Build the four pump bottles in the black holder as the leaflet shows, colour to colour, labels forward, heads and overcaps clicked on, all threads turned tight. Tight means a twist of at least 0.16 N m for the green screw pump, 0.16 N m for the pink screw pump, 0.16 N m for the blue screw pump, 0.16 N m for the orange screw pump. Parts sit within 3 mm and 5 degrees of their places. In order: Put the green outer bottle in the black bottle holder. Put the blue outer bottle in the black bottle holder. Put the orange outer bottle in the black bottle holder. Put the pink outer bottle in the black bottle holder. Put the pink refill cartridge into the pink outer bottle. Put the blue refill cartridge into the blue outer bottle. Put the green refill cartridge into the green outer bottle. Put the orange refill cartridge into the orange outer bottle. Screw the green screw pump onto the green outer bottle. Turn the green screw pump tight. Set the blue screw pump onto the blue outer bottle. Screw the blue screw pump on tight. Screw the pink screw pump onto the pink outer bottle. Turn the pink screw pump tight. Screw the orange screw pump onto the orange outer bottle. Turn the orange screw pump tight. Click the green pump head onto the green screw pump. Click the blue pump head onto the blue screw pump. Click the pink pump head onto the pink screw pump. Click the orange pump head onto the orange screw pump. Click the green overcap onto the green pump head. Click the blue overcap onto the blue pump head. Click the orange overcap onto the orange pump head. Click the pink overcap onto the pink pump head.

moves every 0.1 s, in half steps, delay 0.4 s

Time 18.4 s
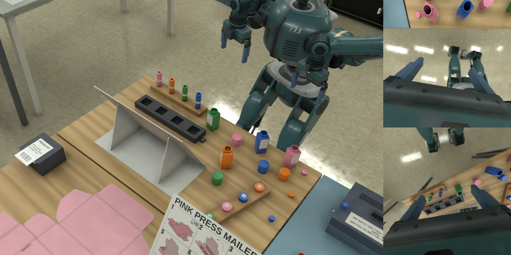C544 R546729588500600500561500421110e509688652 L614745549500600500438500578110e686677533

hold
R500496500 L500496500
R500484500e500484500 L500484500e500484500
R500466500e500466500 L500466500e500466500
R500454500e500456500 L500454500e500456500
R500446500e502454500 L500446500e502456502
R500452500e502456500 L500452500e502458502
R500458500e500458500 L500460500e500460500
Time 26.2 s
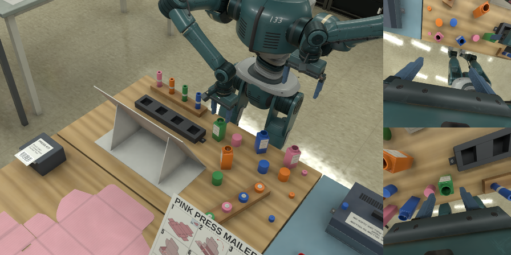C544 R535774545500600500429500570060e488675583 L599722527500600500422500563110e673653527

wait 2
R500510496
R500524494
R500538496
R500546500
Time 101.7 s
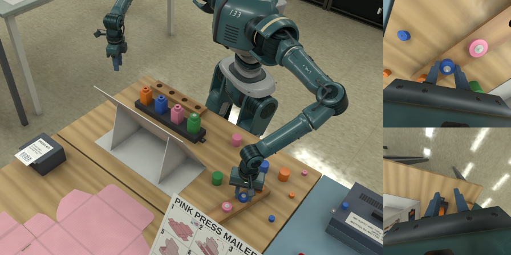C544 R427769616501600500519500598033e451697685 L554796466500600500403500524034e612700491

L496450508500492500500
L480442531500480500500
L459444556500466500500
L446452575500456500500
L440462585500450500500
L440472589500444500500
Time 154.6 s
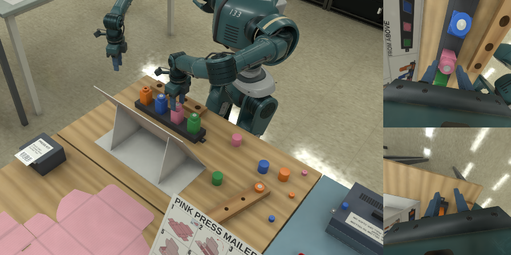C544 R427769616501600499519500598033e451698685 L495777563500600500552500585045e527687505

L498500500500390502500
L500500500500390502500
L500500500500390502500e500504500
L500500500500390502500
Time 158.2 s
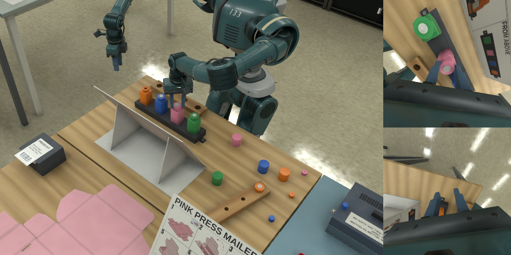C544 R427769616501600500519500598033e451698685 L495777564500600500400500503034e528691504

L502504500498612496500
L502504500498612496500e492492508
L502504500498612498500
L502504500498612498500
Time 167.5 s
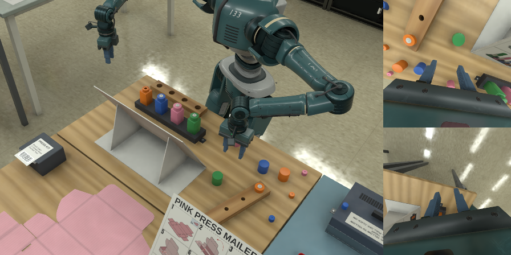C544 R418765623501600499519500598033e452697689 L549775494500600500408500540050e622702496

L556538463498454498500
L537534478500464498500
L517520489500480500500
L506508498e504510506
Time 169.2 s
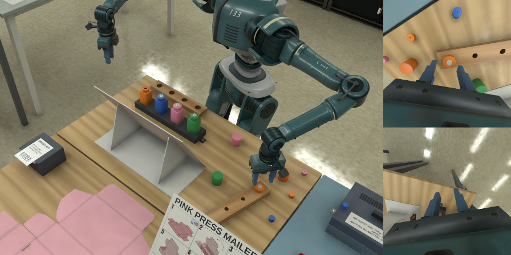C544 R418765624501600499519500598033e452697689 L571787477500600500402500478050e635705506

L500530500
L500516500
L500506500
hold
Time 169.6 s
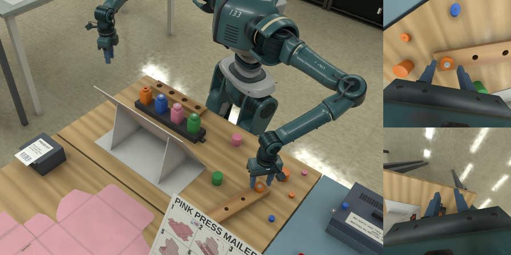C544 R418765624501600499519500598033e452697689 L570793477500600500402500478050e630701502

hold
L500500500500500500460
L500500500500500500460
L500500500500500500460
L500500500500500500461
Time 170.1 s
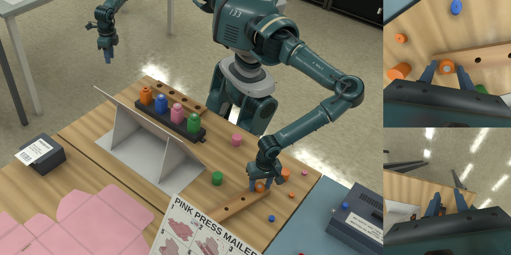C544 R418765623501600499519500598033e452697689 L569795477500600500402500478050e629701501

hold
hold
hold
hold
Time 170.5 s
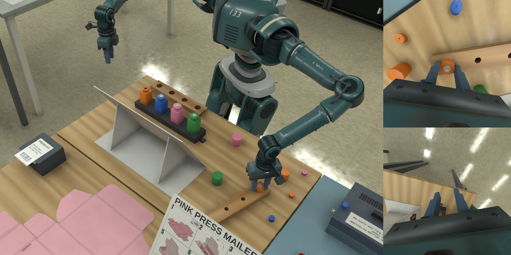C544 R418765624501600499519500598033e452697689 L569795477500600500402500478035e629701501

L500474502500498500500
L494450506500494500500
L471442529500480500500
L443444553500466500500
L425454568500458500500
L416464574500452500500
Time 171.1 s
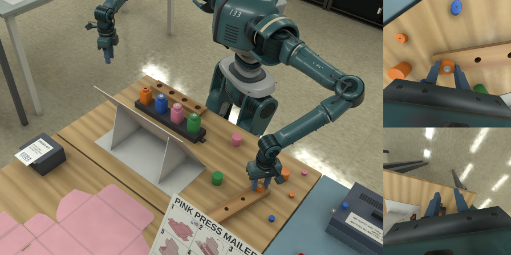C544 R418765623501600500519500598033e452697689 L569793477500600500403500478034e630701501

L412472579500444500500
L412476579500438500500
L412480579500434500500
L412482579500430502500e388486456
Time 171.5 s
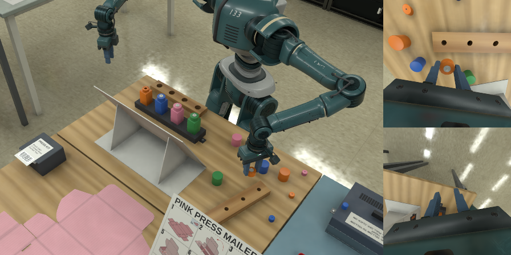C544 R418765624501600499519500598033e452697689 L557780489500600500412500452034e625700498

L412484579498426502500e378482464
L410484581498424502500e367484477
L410486583500422502500e367488487
L412486581500420502500e368488501
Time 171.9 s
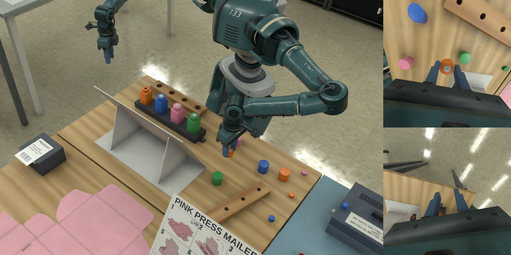C544 R418765623501600500519500598033e452697689 L540776504501600500438500422034e610699489

L414486582500420502500
L414488584500420502500
L414490584500418504500
L416490584500420502500
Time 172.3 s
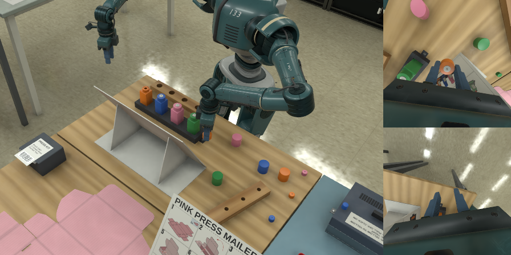C544 R417765623501600500519500598033e452697689 L518772524501600500496500400034e573695484

L418490588500422502500e391504556
Re500494498 L420490588500424502500e397500563
L422492588500428502500e407504569
L423494592500430502500e412508577
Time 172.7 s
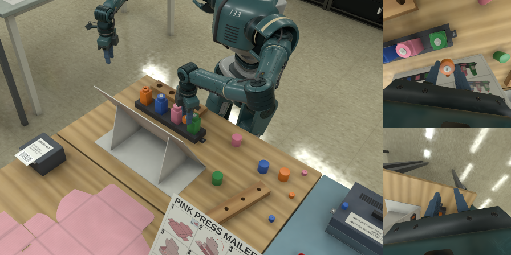C544 R418765623501600500519500598033e452697689 L502770540501600500547500412034e553695488

L426498592500434502500e422508582
L427496594500438502500
L431498596500444502500
L439502593500450502500
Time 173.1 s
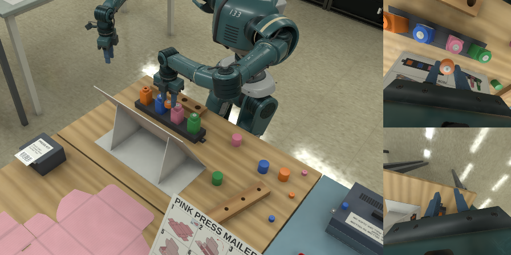C544 R417765623501600499519500598033e452696688 L484768559501600500587499451034e530696502

L456510574500456504500
L471514552500464504500
L485510525500480502500
hold
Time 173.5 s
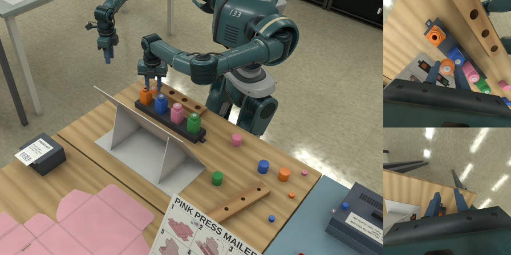C544 R418765623501600499519500598033e452696688 L468767579501600500600499496034e513698522

hold
hold
hold
hold
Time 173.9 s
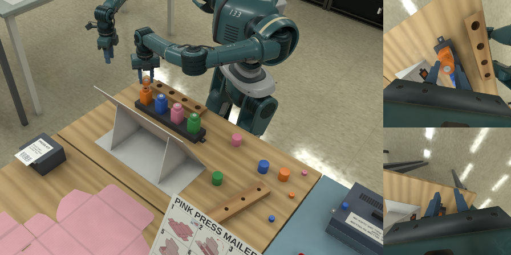C544 R418765623501600499519500598033e452696688 L461770592500600500598500522034e507700534

hold
hold
hold
L498500498
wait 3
L498504498
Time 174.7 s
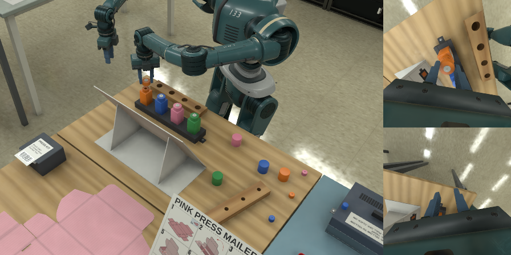C544 R418765623501600499519500598033e452696688 L461770592500600500598500522034e507700534

L494510496
L494518498
L498520500
L500520500
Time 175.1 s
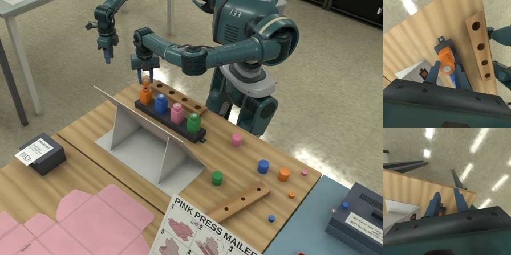C544 R418765624501600499519500598033e452696688 L461770591500600500598500522034e507700534

L500520498
L500518500
L500514500
L500514500
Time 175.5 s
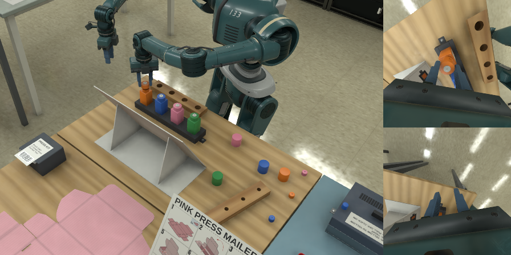C544 R418765624501600499519500598033e452696688 L460773591500600500598500522034e507702535

R498502500
hold
hold
L500496500
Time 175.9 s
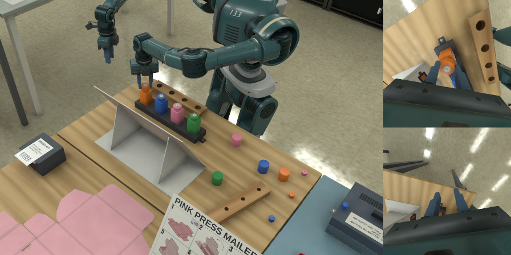C544 R418765623501600499519500598033e452696688 L460775591500600500598500522034e507704535

L500480500
L500466500
L502464500
L500478500
hold
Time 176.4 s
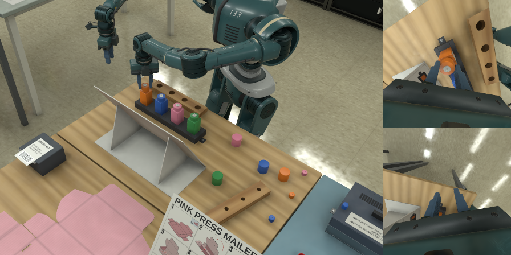C544 R418765624501600499519500598033e452696688 L460775591500600500598500522034e507703535

hold
hold
hold
hold
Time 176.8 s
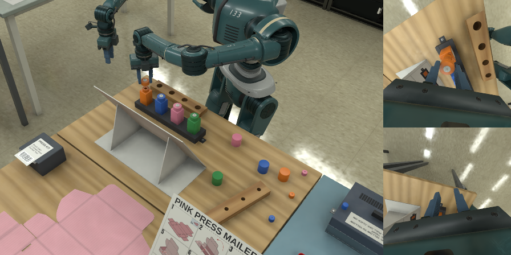C544 R418765623501600499519500598033e452696688 L460769591500600500598500522034e507700534

L500500500
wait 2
L502506500
L502512502
L502518502
L500522500
L500524498
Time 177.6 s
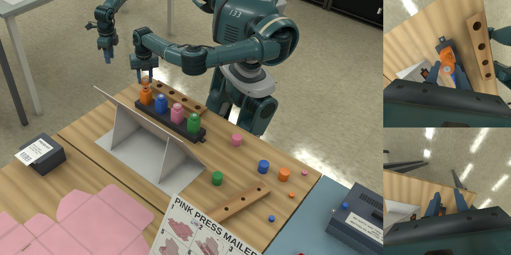C544 R418765624501600499519500598033e452696688 L460769591500600500598500522034e507700534

L500522500
L500518500
L498514500
L500508500
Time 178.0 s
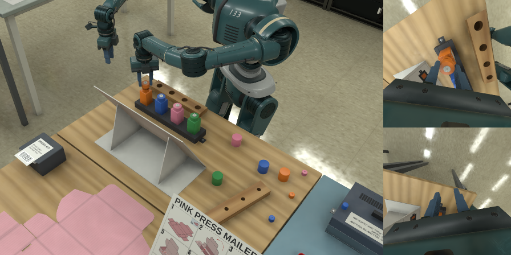C544 R418765624501600499519500598033e452696688 L460774591500600500598500522034e507703535

hold
hold
hold
L500504500
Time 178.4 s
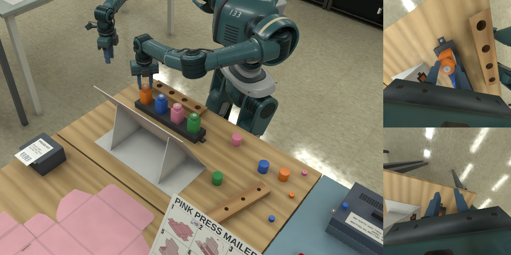C544 R418765624501600499519500598033e452696688 L460777591500600500598500522034e507704535

L500504500500506498500
L502504500500532498500
L502504500500562498500
L502504500500588498500
L502504500500604498500
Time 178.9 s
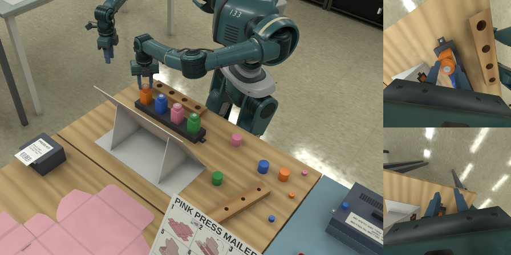C544 R418765624501600499519500598033e452696688 L460777591500600500598500521034e507704535

L502504500500610498500
L502504500500612496500
L502504500500612496500
L502504498498612498500
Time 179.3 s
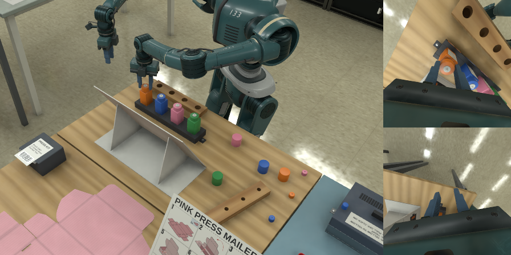C544 R418765624501600499519500598033e452696688 L460777591499600500596501471034e507704535

L502504498498612498500
L502504498500612498500
L502504498500612498500
L502504498498612498500
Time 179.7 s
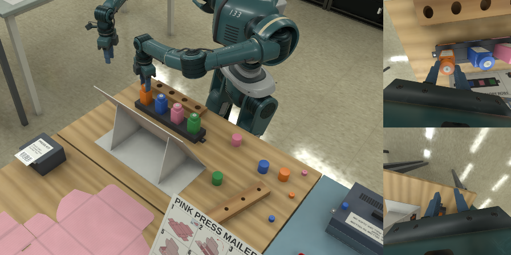C544 R418765624501600499519500598033e452696688 L460777592500600501543501410034e507704535

L502504498498612500500
L500504496498612500500
L500504496500610498500
L498504498500612498500
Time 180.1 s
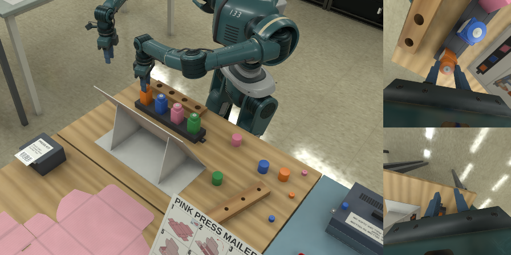C544 R418765623501600499519500598033e452696688 L460777592500600501453501412034e507704535

L498502498500612500500
L498502498500612500500
L498502498500610500500
L498502500500610500500
